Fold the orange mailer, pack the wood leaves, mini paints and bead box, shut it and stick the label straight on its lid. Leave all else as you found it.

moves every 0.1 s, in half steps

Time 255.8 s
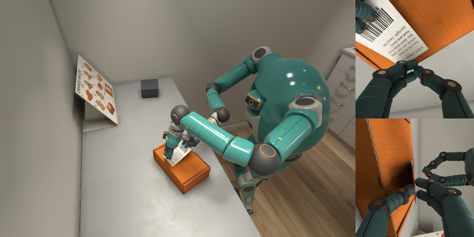C543 R514680402425526439478403487000t500493645i512509647m488510646e558680511 L493677385479598500497500400000t500507645i512497646m488497646e566624341

hold
Ri500504499m500504499
Ri500505500m500505500
Ri500506501m500506501
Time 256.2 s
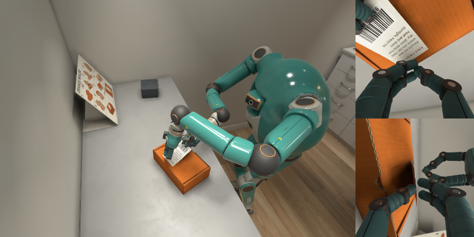C543 R514680402425526439478403487002t500494645i512513646m488514645e558680511 L493677385479598500497500400000t500507645i512497646m488497646e566624341

Ri500507501m500506501
Ri500507501m500506501
Rm500505501
hold
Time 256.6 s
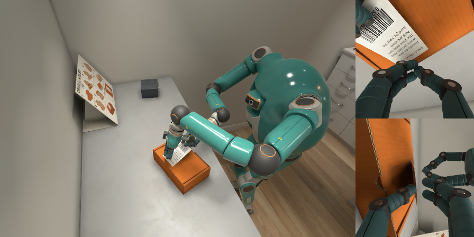C543 R514680402425526439478403487010t500494645i512521647m488521646e558680511 L493677385479598500497500400000t500507645i512497646m488497646e566624341

L500504500
Rm500501500 L500520500
L500536500
L500536500
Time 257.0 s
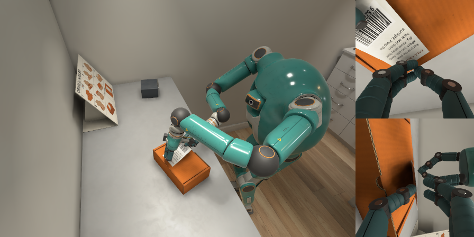C543 R514680402425526439478403487011t500494645i512522647m488523646e558680511 L493682385479598500497500400000t500507645i512497646m488497646e566626341

L500526500
L502520499
L500516500
L499514498
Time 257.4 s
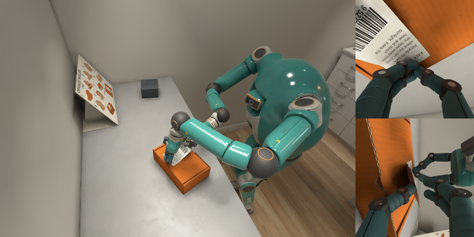C543 R514680402425526439478403487012t500493646i512522647m488523646e558680511 L493685385479598501497500400000t500507645i512499645m488497646e566628341

hold
hold
R505502504503500500500
R510504507
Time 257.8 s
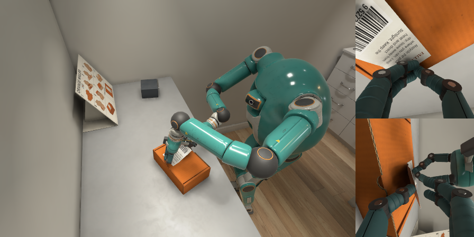C543 R514681403425526440478404486013t500492646i512522647m488523646e558680511 L493685385479598501497500400000t500507645i512499645m488497646e566628341

R516502511t500501499
R519498516
R523494517t500504498
R523494517
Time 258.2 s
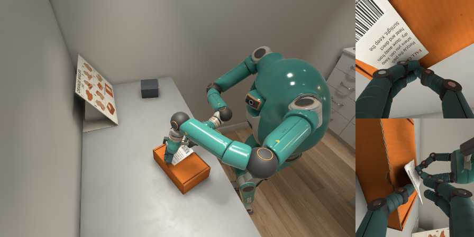C543 R518681405425526440478404485013t500492646i512522647m488523646e559681514 L493685385479598501497500400000t500507645i512500644m488497646e566628341

R513496510i500501500m500501500
Ri500502500
R497500500
Rm500501500 Li500498501
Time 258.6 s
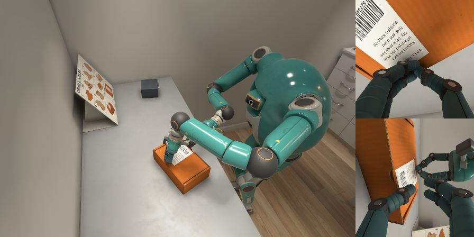C543 R520680407425526440478404485013t500493645i512523647m488524646e559682515 L493685385479598500497500400000t500507645i512500644m488497646e566628341

Lt500499499
hold
hold
hold
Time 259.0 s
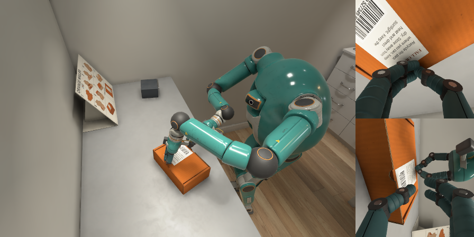C543 R520680407425526440478404485014t500493645i512524647m488524646e559682515 L493685385479598500497500400000t500507645i512499644m488497646e566628341

R475480529t500483500i500499499m500499500 L500498497
R447462560e474464562 L502486499502494499500
R436460574e474454578 L510482507502474493500
R434468578e482458579 L520484517503452488500
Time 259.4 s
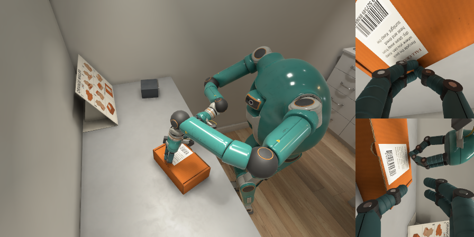C543 R511674417425526440478403485028t500478645i512523646m488524646e555676525 L494683385481598500505501400000t500507645i512498645m488497646e566627342

R432476579e489462578 L524494522504440485500t500498499i500501500
R436480571e495462569 L523496520504438485500
R460486543 L523492517505438484500
R486496515 L523496517506442485500t500498500
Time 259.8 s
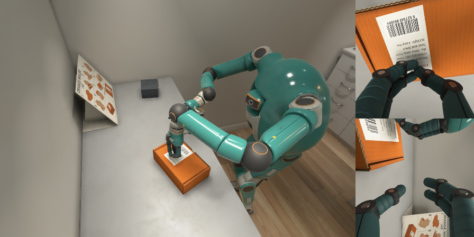C543 R499670431425526440478403485029t500476645i512523646m488523646e553668539 L499682389492600497544501410000t500507644i512498646m488497646e563626346

L517510512503464490500
L510518507
L505526504
L501526502
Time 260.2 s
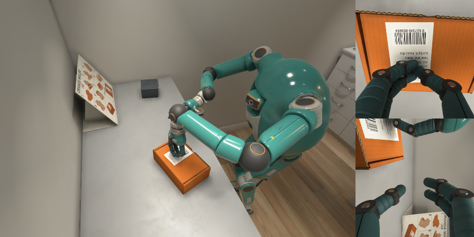C543 R498670431425526440478404485029t500476645i512523646m488523646e554669539 L502685392498600498562500422000t500507645i512498646m488497646e562628346

L500522500
L500516500
Lt500496498i500503499m500503499
L500514500t500493497i500505498m500505498
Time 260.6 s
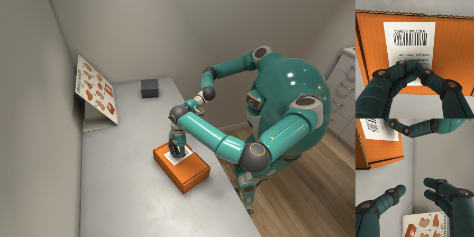C543 R499670431425526440478404485029t500476645i512523646m488523646e554669539 L502686392497600498562500422000t500507645i512498646m488498646e562629346

L500500500
L503482500e500484497
L516474511
L533480523
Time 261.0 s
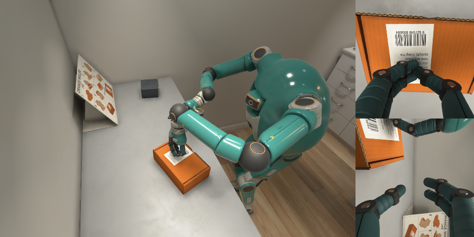C543 R498670431425526440478404485029t500476645i512523646m488523646e553669539 L504683393498600498562500422000t500506644i512498646m488498646e562627346

L540498530
L537514529
L523524517
L508526507
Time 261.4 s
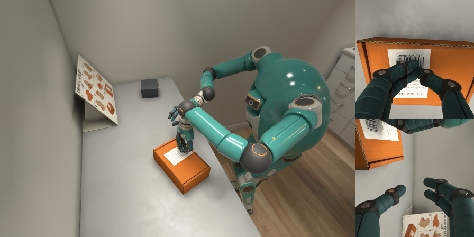C543 R498670431425526440478404485029t500476645i512523646m488523646e553669539 L511684398498600498562500421000t500506644i512498646m488498646e563628345

L500522500t500497499i500502499m500503499
L499516498t500499500i500501500m500501500
Lt500497499i500502499m500502499
Lt500494497i500504498m500504498
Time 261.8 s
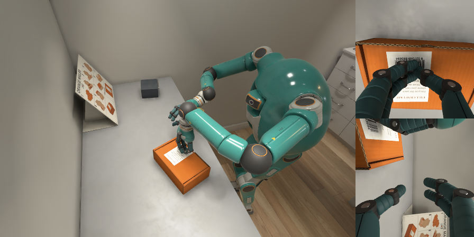C543 R499670431425526440478403485029t500476645i512523646m488523646e554669539 L511686399497600498562500422000t500506644i512498646m488498646e563629345

hold
hold
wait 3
R496500498
hold
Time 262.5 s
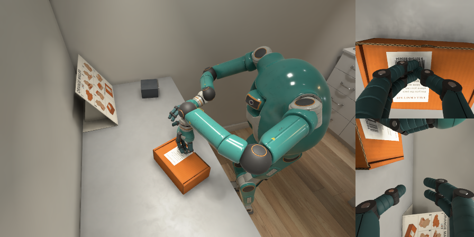C543 R498670431425526440478404485029t500476645i512523646m488523646e553669539 L511687399498600498562500422000t500506644i512499645m488499645e563629345

hold
hold
L499496498t500496498i500502499m500502499
L499480498t500506501i500491501m500492501
L500474500t500517501i500480501m500481501
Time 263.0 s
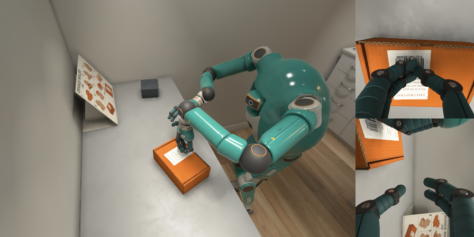C543 R498670431425526440478404485029t500476645i512523646m488523646e553669539 L511684399498600498562500422000t500508644i512495646m488495646e563628345

L504482502t500520502i500482501
Lt500514501i500484501m500484501
R500502500
L500506500
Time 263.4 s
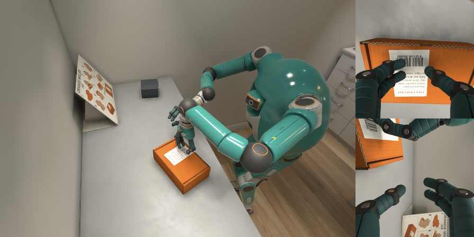C543 R498670431425526440478404485029t500476645i512523646m488523646e553669539 L511683399498600498562500422032t500525646i512476647m488477647e563627345

L500514500
L500522500
L500524500m500499500
L500522500
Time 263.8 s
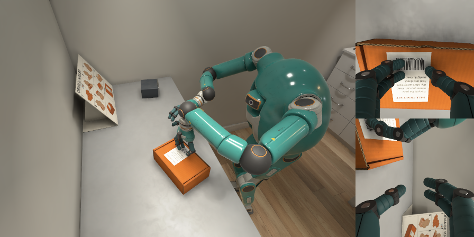C543 R498670431425526440478403485029t500476645i512523646m488523646e553669539 L511686399498600498562500421033t500526646i512476646m488476646e563629345

L500518500
hold
L502514499
L502500499m500497500
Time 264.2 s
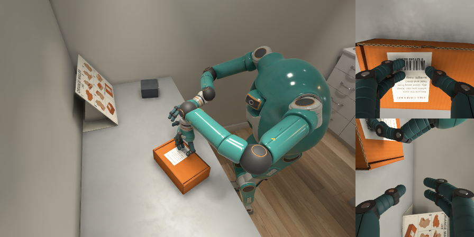C543 R498670431425526440478404485029t500476645i512523646m488523646e553669539 L511686399497600498562500422033t500526645i512476646m488477646e563629345

L499484496i500498501m500497501
L486476488
L471478479m500500501
L466496475m500501500
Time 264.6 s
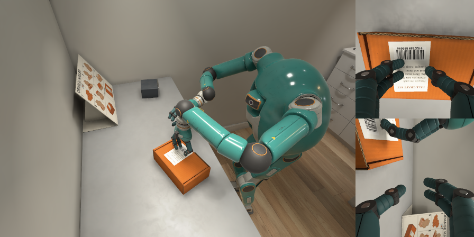C543 R498670431425526440478403485029t500476645i512523646m488523646e553669539 L507682396498600498562500422034t500526645i512475647m488474647e563627345

L468510474
L481522484e498502501
L494526495
L500520500
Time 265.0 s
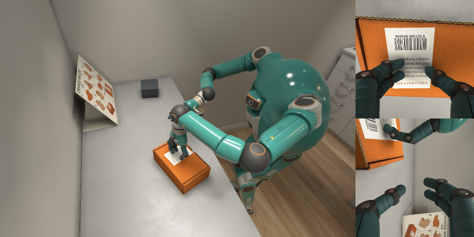C543 R498670431425526440478404485029t500476645i512523646m488523646e553669539 L504686393498600498562500421033t500526645i512475647m488475646e562628346

L502518499
hold
L502514499i500499500
L502500499
